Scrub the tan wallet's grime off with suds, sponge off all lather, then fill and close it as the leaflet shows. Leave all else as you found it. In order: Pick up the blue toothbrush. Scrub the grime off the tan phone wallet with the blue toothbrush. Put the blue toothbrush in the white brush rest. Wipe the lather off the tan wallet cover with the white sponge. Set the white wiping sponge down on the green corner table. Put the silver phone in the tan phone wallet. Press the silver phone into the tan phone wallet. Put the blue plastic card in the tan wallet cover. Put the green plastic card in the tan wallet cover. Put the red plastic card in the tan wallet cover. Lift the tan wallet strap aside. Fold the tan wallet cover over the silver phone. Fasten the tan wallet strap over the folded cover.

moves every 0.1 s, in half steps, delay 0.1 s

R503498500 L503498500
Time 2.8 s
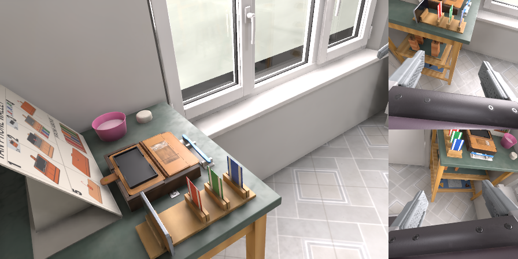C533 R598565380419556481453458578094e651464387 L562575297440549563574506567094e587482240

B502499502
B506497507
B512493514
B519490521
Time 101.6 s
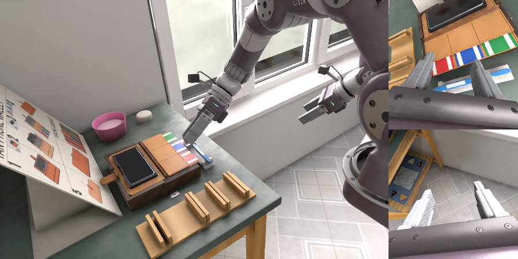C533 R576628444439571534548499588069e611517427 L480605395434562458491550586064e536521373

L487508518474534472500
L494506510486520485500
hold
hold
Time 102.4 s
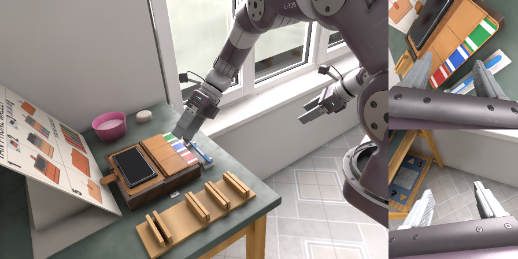C533 R576628444439571534548499588069e611517427 L476607399438567461524565572070e532522375

L485512487
L491496489
L491478489499498501500
L485456490
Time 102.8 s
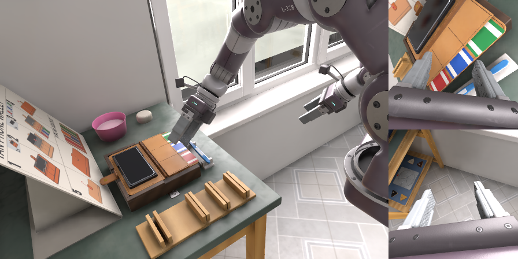C533 R577628444439571534548499588069e611517427 L474609397437567461525565572071e531522374

L484444488
L481438486503504503500
L473440482507508504500
L462448477510508501500
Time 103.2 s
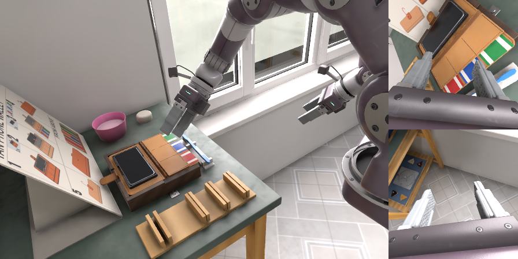C533 R576628444439571534548499588069e611517427 L470598394436567462525565572070e530514370

L456458474512508495500
L451470470518510489500
L448480468525512484500
L445490465529512483500
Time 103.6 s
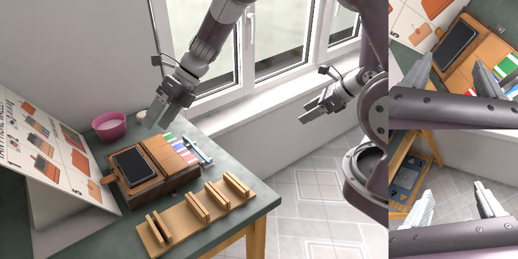C533 R576628444439571534548499588069e611517427 L460589389436573474532556577070e527503361

L448500465530510481500
L460520473530508481500
L473534482530508481500
L475534483530508481500
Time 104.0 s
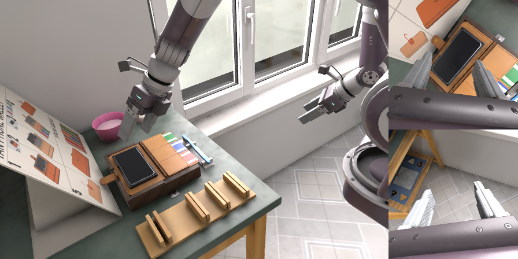C533 R576628444439571534548499588069e611517427 L450590382446584496544533584070e520497349

L472526480530506484500
L470526479525506493500
L475528480518504500500
L487518488510502504500
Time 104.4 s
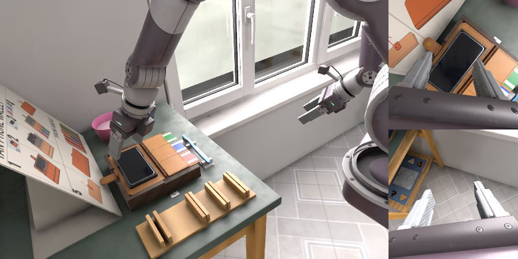C533 R576628444439571534548499588069e611517427 L444598379456588517551509586070e510497343

L498504496506502502500
L504490501e493490502
Re499500501 L503486500503498500497e495486503
L493484493511478496500e500494497
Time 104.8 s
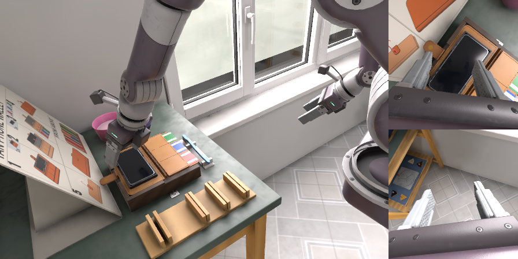C533 R576628444439571534548499588069e611517427 L442600377455587522552505585070e507497342

L485488484521456494500e501500493
L482494481528444493500
L479500481531440492496
L479504481534438492500
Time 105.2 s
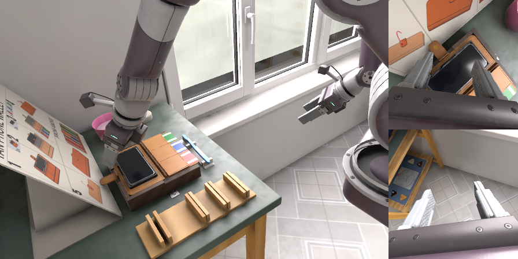C533 R576628444439571534548499588069e611517427 L439598375452585521527491596067e507496341

L480506480535438494500
L480506480535438494500
L480506480535440494497
L483504483531450495500e504524493
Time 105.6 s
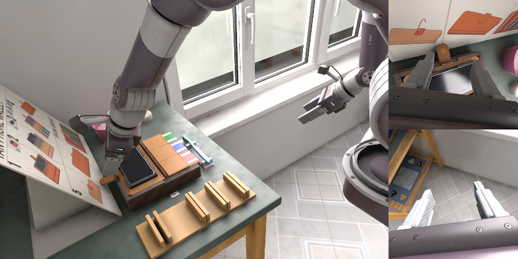C533 R576628444439571534548499588069e611517427 L434600371447583519480466592063e509504337

Re499500501 L488504487524462497500e502520494
L494502492513478498500
hold
hold
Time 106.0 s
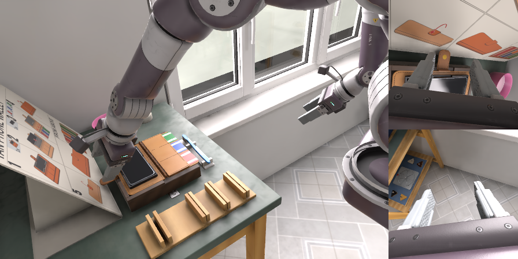C533 R576628444439571534548499588069e611517427 L431601368444581518454452575060e510508336

hold
L500498500501500501500
hold
L492512501500502500500
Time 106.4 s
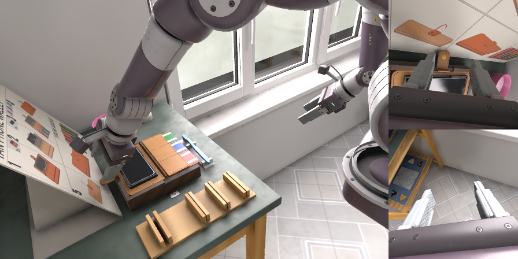C533 R576628444439571534548499588069e611517427 L431601368444581518454451574060e510508336

L475538502
L465550504500502500500
L471544506
L485528505
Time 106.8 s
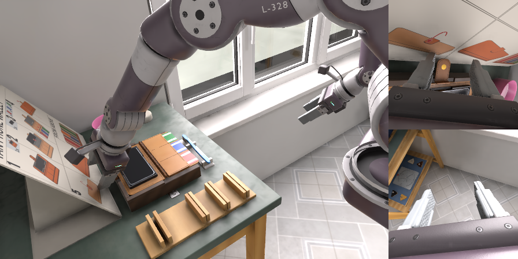C533 R576628444439571534548499588069e611517427 L425609369445581519455452575060e504514337

L492514503
L493504502
L493498502
L496490499
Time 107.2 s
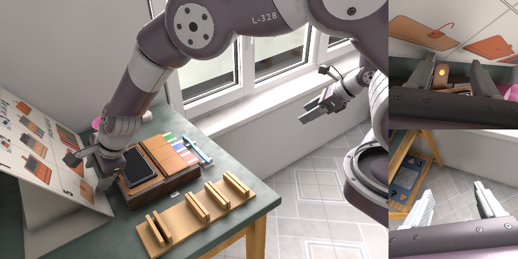C533 R576628444439571534548499588069e611517427 L423611370445581518455452575060e502517338

L494482498
L494476498497498503500
L494472498491494508500
L497470500484492512500
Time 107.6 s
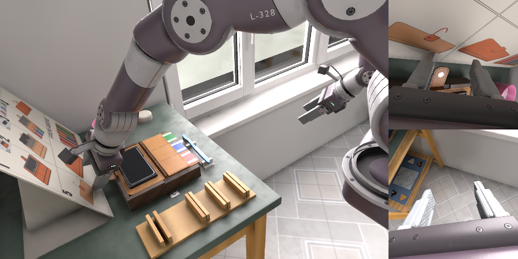C533 R576628444439571534548499588069e611517427 L422607369444581516454453576060e502515338

L503470505484492512500
L510472509487492512500
L518476513488492511500
L524484516491494508500
